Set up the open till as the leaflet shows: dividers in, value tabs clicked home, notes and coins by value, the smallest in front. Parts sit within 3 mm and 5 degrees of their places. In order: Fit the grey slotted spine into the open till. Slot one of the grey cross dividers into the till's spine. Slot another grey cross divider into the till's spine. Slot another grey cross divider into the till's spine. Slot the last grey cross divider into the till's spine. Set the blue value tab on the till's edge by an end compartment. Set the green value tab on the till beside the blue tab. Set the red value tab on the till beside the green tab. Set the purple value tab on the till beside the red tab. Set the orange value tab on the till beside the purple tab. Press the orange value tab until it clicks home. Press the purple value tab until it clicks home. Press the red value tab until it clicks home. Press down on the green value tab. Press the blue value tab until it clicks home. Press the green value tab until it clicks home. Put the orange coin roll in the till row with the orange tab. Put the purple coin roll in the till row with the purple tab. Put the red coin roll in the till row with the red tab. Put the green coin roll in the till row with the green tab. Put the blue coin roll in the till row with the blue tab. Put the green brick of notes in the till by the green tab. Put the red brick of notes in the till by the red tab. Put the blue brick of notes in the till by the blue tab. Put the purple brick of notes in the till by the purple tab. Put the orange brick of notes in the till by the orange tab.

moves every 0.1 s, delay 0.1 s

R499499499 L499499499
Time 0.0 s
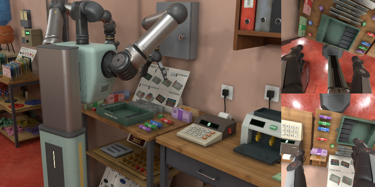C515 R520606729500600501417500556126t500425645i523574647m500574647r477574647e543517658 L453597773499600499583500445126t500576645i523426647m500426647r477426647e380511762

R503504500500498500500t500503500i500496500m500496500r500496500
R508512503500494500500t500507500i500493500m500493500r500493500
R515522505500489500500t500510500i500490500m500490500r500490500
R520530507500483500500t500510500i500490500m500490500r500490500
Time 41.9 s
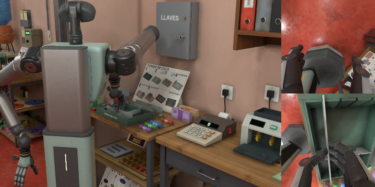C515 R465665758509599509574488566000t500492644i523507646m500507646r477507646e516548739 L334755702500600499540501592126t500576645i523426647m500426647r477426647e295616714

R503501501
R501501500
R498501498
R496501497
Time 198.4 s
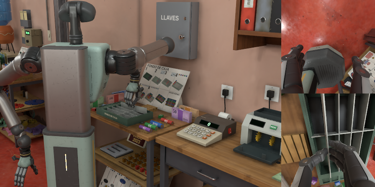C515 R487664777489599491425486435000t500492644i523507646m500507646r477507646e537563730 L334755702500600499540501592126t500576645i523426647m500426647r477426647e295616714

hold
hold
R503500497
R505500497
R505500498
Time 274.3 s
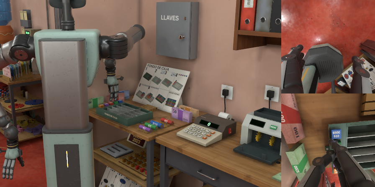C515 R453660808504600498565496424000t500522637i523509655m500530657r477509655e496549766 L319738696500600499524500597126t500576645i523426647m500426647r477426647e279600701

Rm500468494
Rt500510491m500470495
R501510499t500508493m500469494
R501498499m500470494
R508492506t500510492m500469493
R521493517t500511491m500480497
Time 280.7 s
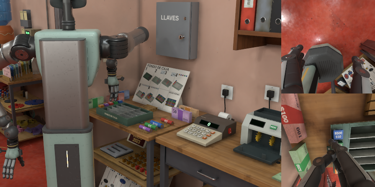C515 R452660809499600501565501424000t500524636i523509655m500532656r477509655e501552765 L319738696500600499524501597126t500576645i523426647m500426647r477426647e279600701

R501511498t500508493m500484499
R501512499t500506495m500481498
R501513498t500507494m500479498
R501514498m500476497
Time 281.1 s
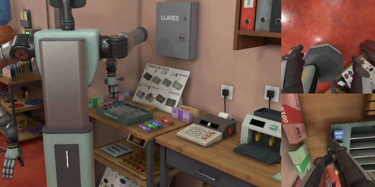C515 R452660809500600500565500424000t500525636i523509655m500532656r477509655e500552765 L319738696500600499524501597126t500576645i523426647m500426647r477426647e279600701

Rt500508494m500474496
Rt500506496m500472495
R501514498t500506495m500469495
R501514498t500507494m500467494
Rt500507493m500466494
Rm500467495
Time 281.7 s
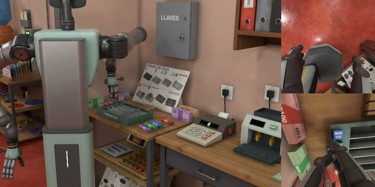C515 R452661809501600499565498424000t500525637i523509655m500531656r477509655e499552766 L319738696500600499524500597126t500576645i523426647m500426647r477426647e279600702

R501513498m500469495
R501504498t500508492m500469495
R501495498t500507492m500469495
R501488499t500509491m500474497
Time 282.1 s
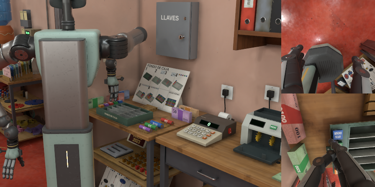C515 R452660809501600499565499424000t500523637i523509655m500530657r477509655e499552766 L319738696500600499524501597126t500576645i523426647m500426647r477426647e279600701

R501485498m500487500
R500490497t500510491m500488500
Rt500509492m500489500
Rt500509492m500488499
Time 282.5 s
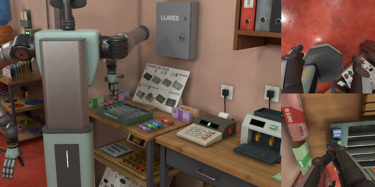C515 R452656808499600501565501424000t500522637i523509655m500533658r477509655e502550764 L319738696500600499524501597126t500576645i523426647m500426647r477426647e279600701

R501500500t500511491m500489499
Rm500487499
Rm500487498
Rt500505496i500503500m500490499r500503501
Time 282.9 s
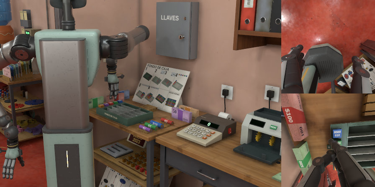C515 R452656809499600501565501424000t500523637i523509655m500534657r477509655e502550764 L319738696500600499524501597126t500576645i523426647m500426647r477426647e279600701

Rt500487508i500520502m500506500r500520502
Rt500453519i500536500m500529496r500543499
Rt500422515i500553494m500542490r500553494
Rt500412502i500548490m500533492r500547490
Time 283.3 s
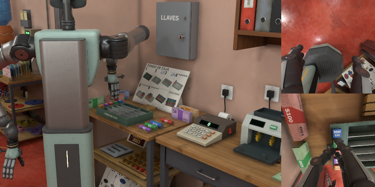C515 R452656809499600501565501424011t500512644i523526657m500541657r477527657e502550764 L319738696500600499524501597126t500576645i523426647m500426647r477426647e279600701

Rm500519494
Rt500464490m500510495r500514494
Rt500483492i500506497m500507496
Rt500491496
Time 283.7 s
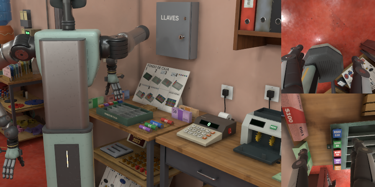C515 R452656809499600501565501424126t500431648i523572648m500575648r477572648e502550764 L319738696500600499524501597126t500576645i523426647m500426647r477426647e279600701

R503497498500502500500t500498498i500498499m500498498r500498499
R506492495500505500500t500505500i500494500m500494499r500494500
R512485492500509500500t500510500i500491500m500490498r500491500
R518479489500514501500t500510500i500490500m500493498r500490500e518487490
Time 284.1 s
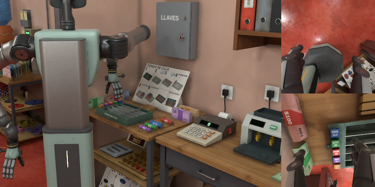C515 R454654807499600501561501421123t500428646i523569647m500569648r477569647e504549763 L319738696500600499524501597126t500576645i523426647m500426647r477426647e279600701

R524477485500518501500t500508499i500490499m500493498r500489499e526487485
R530477481500521500500t500507499i500490499m500492499r500489499
R535481478499522500500t500507499i500490500m500490500r500489500
R537486477499522501500t500507499i500489500m500489500r500489500
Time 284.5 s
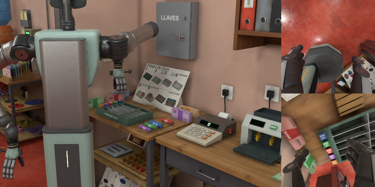C515 R465644801499600501536502407103t500438645i523556646m500558646r477555646e516544756 L319738696500600499524501597126t500576645i523426647m500426647r477426647e279600701

R539491477499523501500t500508499i500489500m500488500r500489500
R540495477499523500500t500508500i500488500m500488500r500489500
R540497479500522500500t500509500i500488500m500488500r500489500
R541498480500522500500t500509500i500488500m500488500r500488500
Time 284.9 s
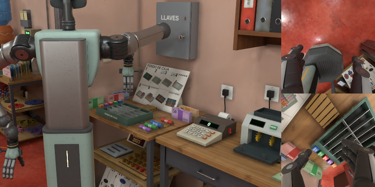C515 R480641792498600501507501400083t500445645i523544647m500546646r477544646e532544744 L319738696500600499524501597126t500576645i523426647m500426647r477426647e279600701

R541499481499523500500t500510500i500488500m500488500r500488500e526504469
R542500483499524501500t500510500i500488500m500488500r500488500e523504468
R542500485500524500500t500510500i500488500m500488500r500488500
R543500487500524500500t500510500i500495500m500489500r500495500
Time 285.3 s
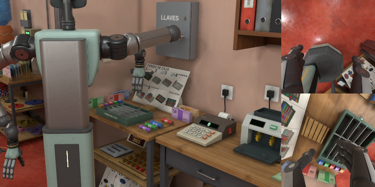C515 R501641783497600502467501406056t500457645i523528647m500531646r477528646e544547729 L319738696500600499524501597126t500576645i523426647m500426647r477426647e279600701

R543499491500524500500t500511500i500495500m500495500r500495500
R544500492500524500500t500512500m500496500
R545499495500525500500t500512500
R545499496500525500500t500502500i500498500
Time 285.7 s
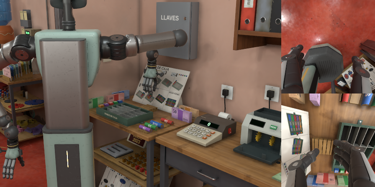C515 R518641780497600503438501421039t500467645i523523647m500523646r477523646e552551715 L319738696500600499524501597126t500576645i523426647m500426647r477426647e279600701

R544499497501524500500t500510497i500493498m500493498r500494498
R544500498501524500500t500502500i500499500m500500501r500500501
R544500499500524500500m500501500r500500501
R544500499500523499500t500508498i500498499m500498499r500497499e501499494
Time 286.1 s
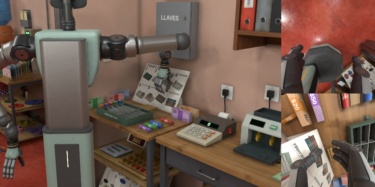C515 R541641779498600504411500454027t500475644i523519646m500520646r477520646e555555706 L319738696500600499524501597126t500576645i523426647m500426647r477426647e279600701

R545501498500522500500t500500501i500502500m500501500r500501500
R545502497500522500500t500501500i500501500m500501500r500501500
R545505494499523501500t500499501i500503501r500503501
R544505493499522502500m500502501
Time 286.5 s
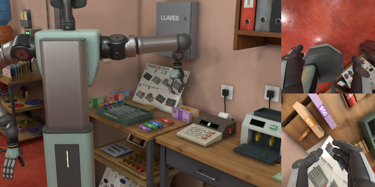C515 R560642778498600504401499487026t500477644i523520646m500520646r477520646e556555704 L319738696500600499524501597126t500576645i523426647m500426647r477426647e279600701

R544506493499522502500
R542510494500522502500
R538517497501524501500
R531525501501525499500
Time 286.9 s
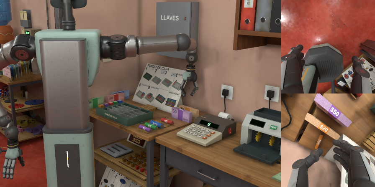C515 R577645775495600504402495517027t500477645i523521647m500522647r477521647e555556706 L319738696500600499524501597126t500576645i523426647m500426647r477426647e279600701

R522532505501524497500
R514537509501523496500
R507535509500520495500
R503530507500514496500
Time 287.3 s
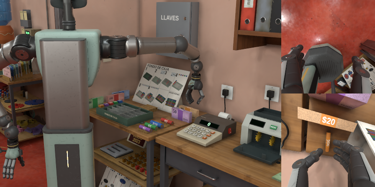C515 R589661778501600506416497555027t500477645i523521647m500522647r477521647e553560714 L319738696500600499524501597126t500576645i523426647m500426647r477426647e279600701

R501522504501508498500e495507512
R499514501501504499500
R499506500
R499502498
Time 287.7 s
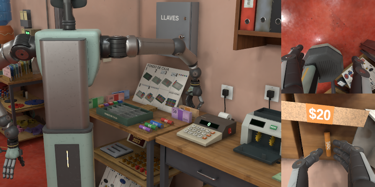C515 R590670780504600505423500564027t500477645i523521647m500522647r477521647e550564719 L320738696500600499524501597126t500576645i523426647m500426647r477426647e279600701

hold
hold
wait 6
R498498500
hold
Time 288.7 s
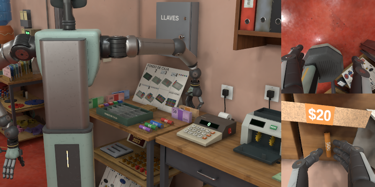C515 R590671780504600506423500564027t500477645i523521647m500522647r477521647e550564719 L319738696500600499524501597126t500576645i523426647m500426647r477426647e279600701

hold
hold
R499506499
R499512499500501500500
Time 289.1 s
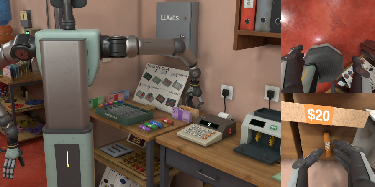C515 R589671780504600506423499564027t500477645i523521647m500522647r477521647e550564719 L319738696500600499524501597126t500576645i523426647m500426647r477426647e279600701

R499513499
R499511500
R499506499
hold
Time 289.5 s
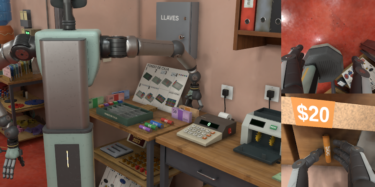C515 R589677780504600505423500564027t500477645i523521646m500522647r477521647e549567721 L319738696500600499524501597126t500576645i523426647m500426647r477426647e279600701

hold
Rt500503500i500497500m500496500r500496500
Rt500504500i500495500m500494500r500495500
Rt500504500r500495500
Rt500504500i500495500m500494500r500495500
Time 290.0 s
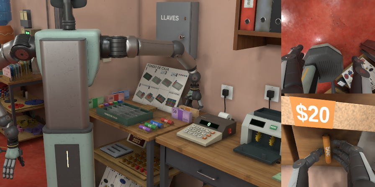C515 R589677780504600506423499564025t500478645i523520647m500520647r477520647e549567721 L319738696500600499524501597126t500576645i523426647m500426647r477426647e279600701

Rt500504500i500495500m500494500r500495500
Rt500504500i500495500m500494500r500495500
Rt500499500i500495500r500495500
Rt500509496i500496498m500495497r500495498
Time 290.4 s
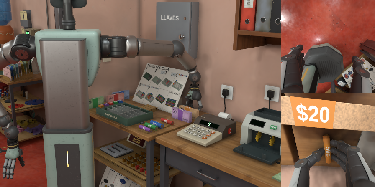C515 R589677780504600506423500564014t500482645i523514647m500514647r477514647e549567721 L319738696500600499524501597126t500576645i523426647m500426647r477426647e279600701

Rt500520491i500492496m500490495r500491496
Rt500527486i500489495m500488494r500489494
Ri500489495m500487495r500488495
Rt500526487i500487495m500486494r500487494
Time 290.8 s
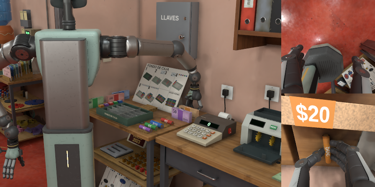C515 R589677780504600506423500564010t500484644i523512646m500512646r477511646e549567721 L319738696500600499524501597126t500576645i523426647m500426647r477426647e279600701

R499498500t500525487
Rm500485494
Ri500487494
hold
